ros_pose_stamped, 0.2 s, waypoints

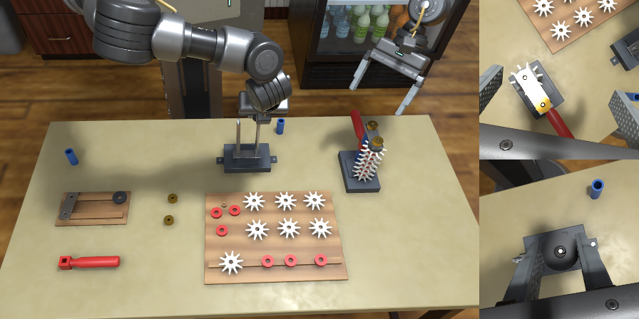R 380 85 956, -49 13 -86, 26 96 0, 34. L 486 327 1045, 25 -43 -87, -87 -50 0, 110. Base. Camera 1020 -176 1672, -57 19 -80, 29 96 2
right_pose: {position: {x: 0.3804, y: 0.0845, z: 0.9561}, orientation: {x: -0.129, y: -0.957, z: -0.032, w: 0.259}}
right_gripper: {position: 0.0339}
left_pose: {position: {x: 0.4860, y: 0.3270, z: 1.0445}, orientation: {x: 0.837, y: -0.483, z: 0.224, w: 0.130}}
left_gripper: {position: 0.1100}
base: {forward: 0.0000, left: 0.0000, turn_left: 0.000}

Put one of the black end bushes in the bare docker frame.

right_pose: {position: {x: 0.3794, y: 0.0844, z: 0.9369}, orientation: {x: -0.125, y: -0.957, z: -0.031, w: 0.259}}
right_gripper: {position: 0.0240}
left_pose: {position: {x: 0.4858, y: 0.3269, z: 1.0446}, orientation: {x: 0.837, y: -0.483, z: 0.224, w: 0.130}}
base: {forward: 0.0001, left: 0.0000, turn_left: 0.000}
